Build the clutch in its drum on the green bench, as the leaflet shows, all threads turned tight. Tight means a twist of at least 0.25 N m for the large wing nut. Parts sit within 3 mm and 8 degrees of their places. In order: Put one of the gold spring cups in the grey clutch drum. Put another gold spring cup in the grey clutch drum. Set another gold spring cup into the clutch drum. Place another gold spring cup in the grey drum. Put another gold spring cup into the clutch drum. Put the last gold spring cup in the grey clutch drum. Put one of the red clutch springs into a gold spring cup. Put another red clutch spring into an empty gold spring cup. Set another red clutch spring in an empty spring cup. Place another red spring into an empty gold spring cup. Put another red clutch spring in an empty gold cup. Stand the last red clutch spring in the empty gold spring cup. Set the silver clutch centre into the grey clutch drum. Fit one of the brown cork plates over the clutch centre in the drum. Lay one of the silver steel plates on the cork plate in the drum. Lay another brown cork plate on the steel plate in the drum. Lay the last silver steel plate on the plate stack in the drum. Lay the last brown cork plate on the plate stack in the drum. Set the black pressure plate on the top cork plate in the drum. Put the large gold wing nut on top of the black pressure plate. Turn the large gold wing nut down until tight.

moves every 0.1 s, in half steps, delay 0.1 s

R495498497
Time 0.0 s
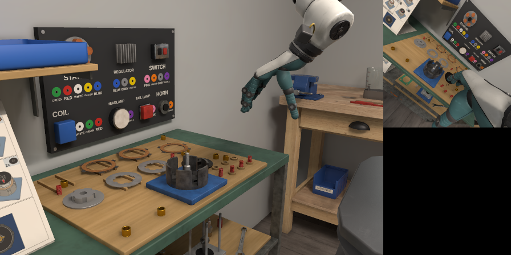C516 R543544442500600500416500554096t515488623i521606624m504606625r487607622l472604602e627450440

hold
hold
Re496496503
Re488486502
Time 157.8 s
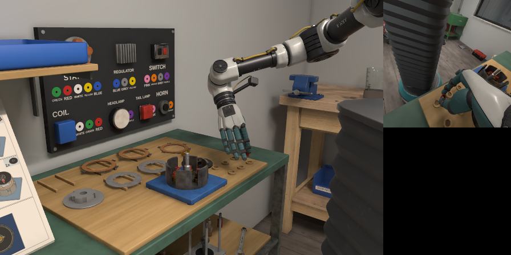C516 R538584493533594495490498401048t519535625i521558627m504639614r484634608l465618591e593508515

R436460423498536502500
R434460421498538502500
R432460423498538502500
R432460423500536502500
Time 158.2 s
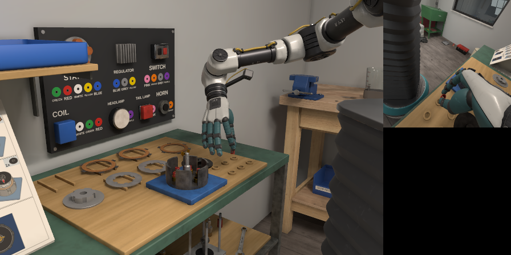C516 R524576476530594486464497407048t519535625i521558627m504639614r484634608l465618591e591511513

R434460423500536502500
R436462423498536502500
R438464426499534504500
R453478442500528502500
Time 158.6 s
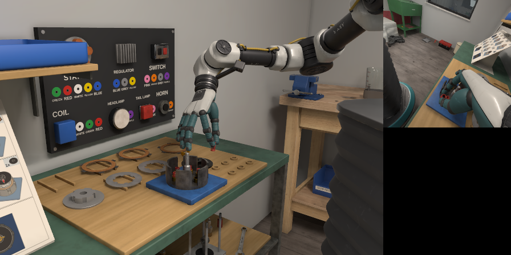C516 R509568460524595478441496419048t519535625i521558627m504639614r484634608l465618591e588524506

R468494460500520502500
R480514475500512502500
R487530484500506500500
R495550491
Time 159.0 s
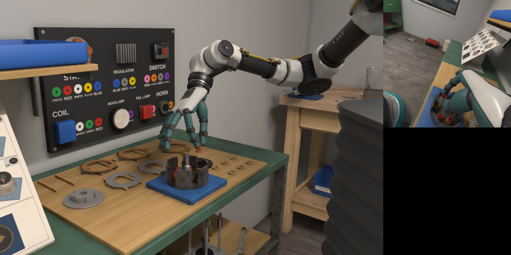C516 R503569452520595475431496428048t519535625i521558627m504639614r484634608l465618591e586535497

R497562496
R502552500
R502534500
R500516498
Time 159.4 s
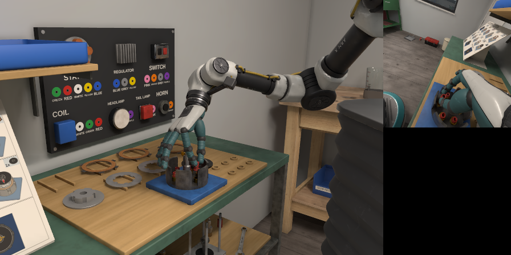C516 R502580452520595475431496428048t519535625i521558627m504639614r484634608l465618591e587541491

hold
hold
hold
R502498500504502499500
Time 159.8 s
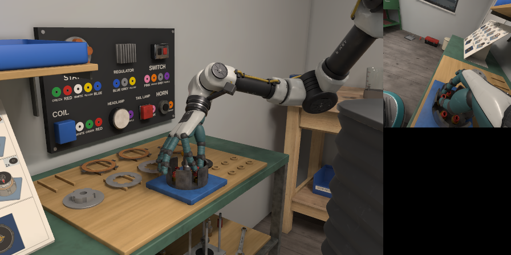C516 R502582451520595475431496428048t519535625i521558627m504639614r484634608l465618591e587542490

R502502500506502499500
R502504498508500497500
R502504498508500497500
R502506498
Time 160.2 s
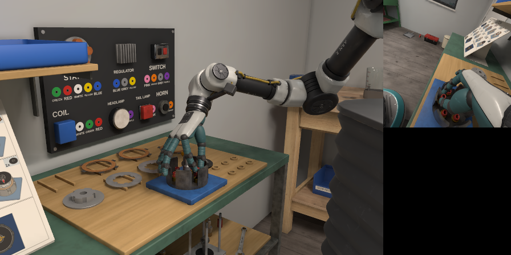C516 R502583452521595479430500428048t519535625i521558627m504639614r484634608l465618591e586543488

R502510498
R502514498
R500514500t501499500
R500510500t500497500
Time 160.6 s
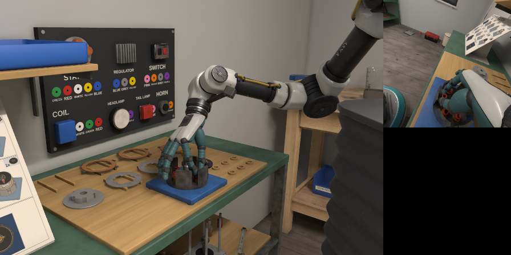C516 R503585452522596480430501429047t520536625i521558626m504639614r484634608l465618591e587545486

Rt500496500
Rt500499500
Rt500501500
hold
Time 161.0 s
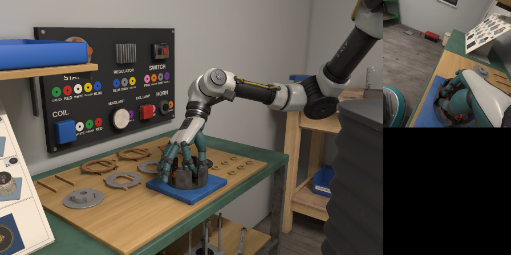C516 R502586452522596480430501429047t520533625i521553625m504639614r484634608l465618591e587545486

Rt500497500i500504501
hold
hold
Ri500504500
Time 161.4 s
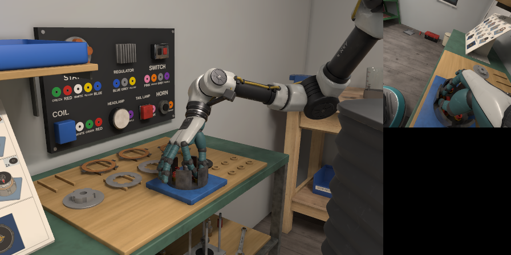C516 R502586452522596480430501429051t520531625i521556626m504639614r484634608l465618591e587545486

Ri500504500
Ri500504500
Ri500504500
Ri500504500
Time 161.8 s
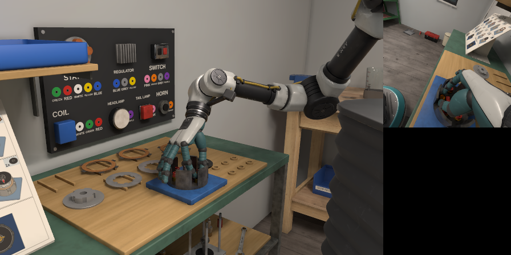C516 R502586452522596480430501429054t520531625i521561626m504639614r484634608l465618591e587545486

Ri500502500
hold
hold
R500480498
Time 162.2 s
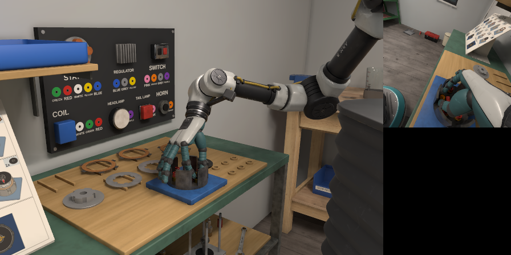C516 R502586452522596480430501429055t520531625i521563626m504639614r484634608l465618591e587545486

R499462496
R499450496
R495448495500498500500
R484454488498496498500
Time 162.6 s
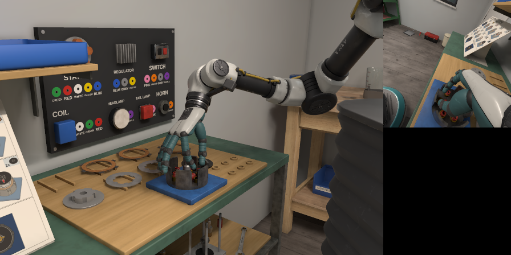C516 R502577452522596480430501428055t520531625i521563626m504639614r484634608l465618591e585541490

R469462480497494496500
R449466469495492495500
R432462462493490493500
R438466465493490495500
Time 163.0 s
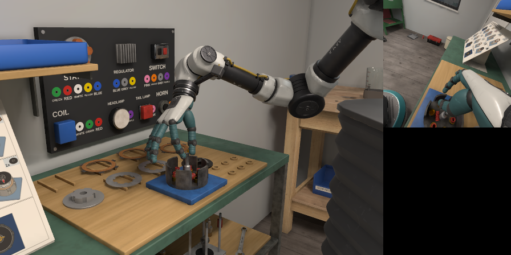C516 R492570446526594478434501424055t520531625i521563626m504639614r484634608l465618591e571544479

R453474473495490497500
R478486485
hold
hold
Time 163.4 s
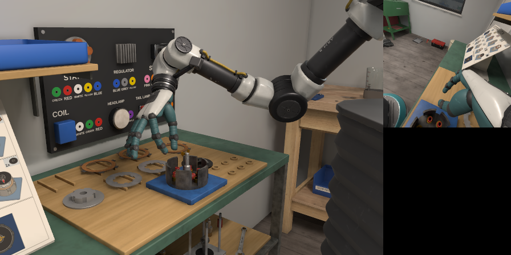C516 R486567442529593477438500422055t520531625i521563626m504639614r484634608l465618591e562543472

R504496499
hold
hold
Rt500495500i500504500
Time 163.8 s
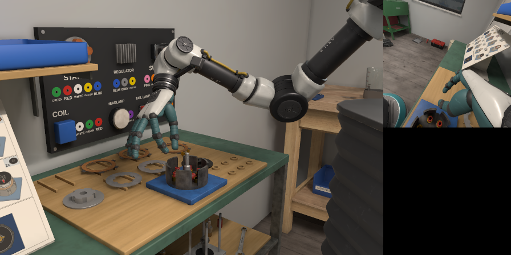C516 R486567442529593477438500422055t520531625i521563626m504639614r484634608l465618591e562543472

hold
Ri500504500
hold
hold
hold
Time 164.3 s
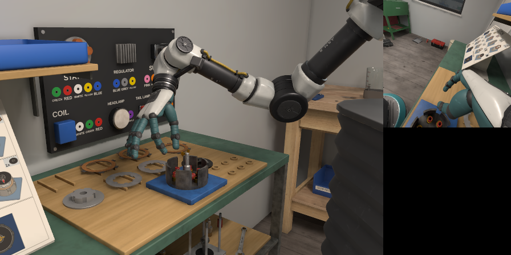C516 R486567442529593477438500422062t519526625i521568626m504639614r484634608l465618591e562543472

hold
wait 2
R509498503503494506500
R516500510506486511500
R524500515509478519500
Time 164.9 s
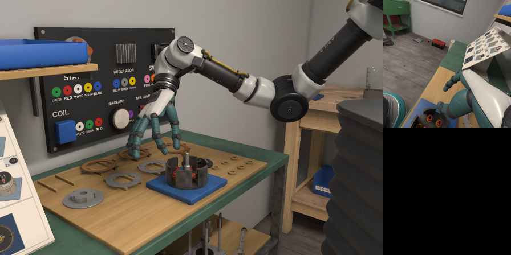C516 R487567444526594480442499419063t519526625i521568626m504639614r484634608l465618591e563543473

R529502516511474523500
R529504518512474525500
R529504518512474525500
R529502520510472525500
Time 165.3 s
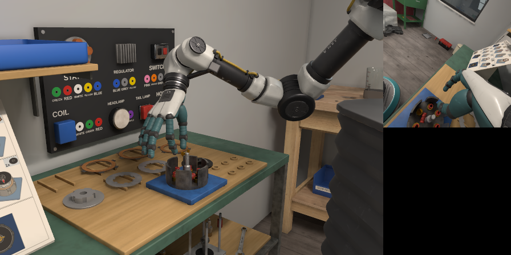C516 R492569448511599492459497409063t519526625i521568626m504639614r484634608l465618591e570544479

R529502520508472525500
R529504520506474525500
R527506518506476523500
R522512513505480518500
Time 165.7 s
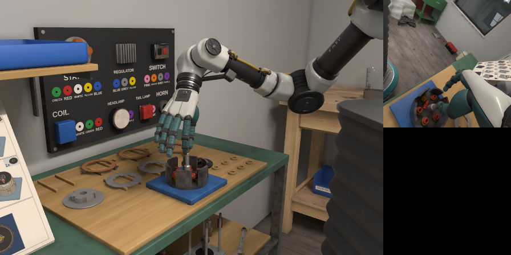C516 R497570453494600498478496403063t519526625i521568626m504639614r484634608l465618591e579540489

R515522508502486512500
R509540503501494506500
R502552500500498502500
R502548498
